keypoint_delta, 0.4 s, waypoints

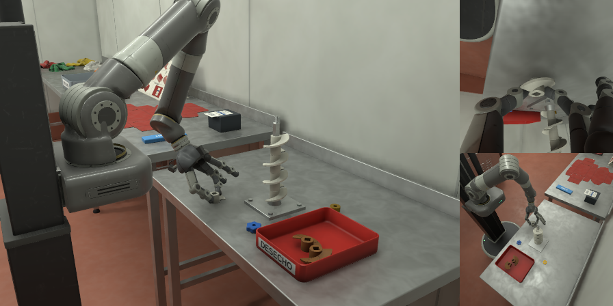R -63 576 1257, 53 82 -22, 49 -8 87, 26, tips 0 -25 176, 30 114 165, 0 23 178, -30 115 164. Camera 610, 0 33 94, 100 1 0

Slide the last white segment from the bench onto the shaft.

R506452498507500514493502488t500516494i500488508m500476491r500487509
